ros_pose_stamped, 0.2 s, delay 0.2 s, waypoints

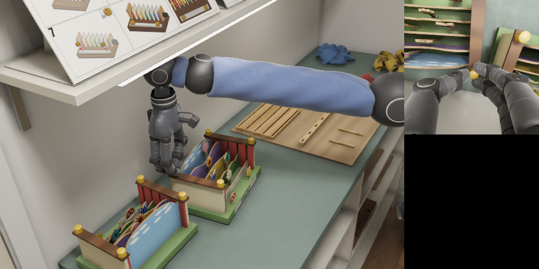R 934 -525 956, 0 0 -100, 61 79 0, 3, tips 0 -14 177, 15 12 178, -15 11 178. Base. Camera 984 385 1595, -12 -84 -52, -98 19 -7
pose: {position: {x: 0.9344, y: -0.5255, z: 0.9564}, orientation: {x: -0.324, y: -0.946, z: 0.002, w: 0.002}}
gripper: {position: 0.0027}
thumb: {thumb_x: 0.0000, thumb_y: -0.0138, thumb_z: 0.1766}
index: {index_x: 0.0152, index_y: 0.0121, index_z: 0.1782}
middle: {middle_x: -0.0152, middle_y: 0.0107, middle_z: 0.1780}
base: {forward: 0.0000, left: 0.0000, turn_left: 0.000}

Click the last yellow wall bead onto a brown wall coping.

pose: {position: {x: 0.9324, y: -0.5251, z: 0.9484}, orientation: {x: -0.324, y: -0.946, z: 0.002, w: 0.002}}
gripper: {position: 0.0000}
thumb: {thumb_x: 0.0000, thumb_y: -0.0018, thumb_z: 0.1713}
index: {index_x: 0.0152, index_y: 0.0012, index_z: 0.1736}
middle: {middle_x: -0.0152, middle_y: 0.0033, middle_z: 0.1750}
base: {forward: 0.0000, left: -0.0004, turn_left: 0.000}
